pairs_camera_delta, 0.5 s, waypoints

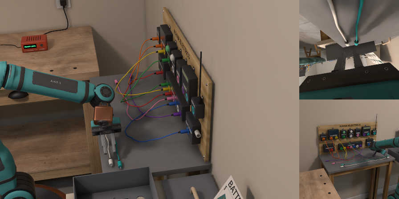R -149 190 1688, 18 90 -39, 98 -13 14, 22. Camera 1088, -3 -85 -52

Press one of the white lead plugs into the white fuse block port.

position x=+0 y=+8 z=+4 rotation rx=+0.1 ry=-0.1 rz=+0.2
